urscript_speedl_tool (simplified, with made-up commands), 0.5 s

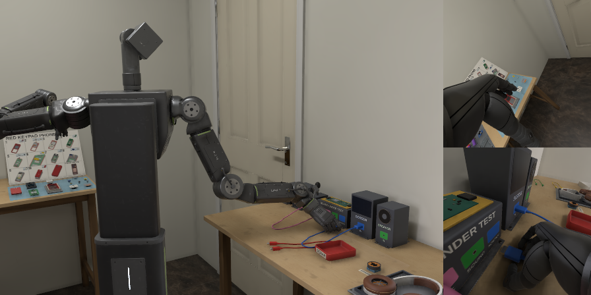R 423 624 1545, 44 86 27, 52 0 -86, 20, tips 13 17 90, 14 62 92, 6 37 63, -8 33 55, -18 32 50. L -723 280 1848, 0 100 0, -2 0 -100, 81, tips 13 10 103, 18 -89 104, 3 -90 105, -11 -90 102, -24 -88 86. Base. Camera 623, 0 18 98, 100 2 0

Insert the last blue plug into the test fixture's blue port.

right: speedl(in_tool([0.000, -0.001, 0.001, 0.00, 0.00, 0.00]), a=5)
right: rq_move(225)
right: set_thumb([0.001, 0.009, 0.000])
right: set_index([0.003, -0.016, -0.001])
right: set_middle([0.000, 0.000, 0.000])
right: set_ring([0.000, 0.000, 0.000])
right: set_little([0.000, 0.000, 0.000])
left: speedl(in_tool([0.000, 0.000, 0.000, 0.00, 0.00, 0.00]), a=5)
left: rq_move(0)
left: set_thumb([0.000, 0.000, 0.000])
left: set_index([0.000, 0.000, 0.000])
left: set_middle([0.000, 0.000, 0.000])
left: set_ring([0.000, 0.000, 0.000])
left: set_little([0.000, 0.000, 0.000])
set_base([0.000, 0.000, 0.000])
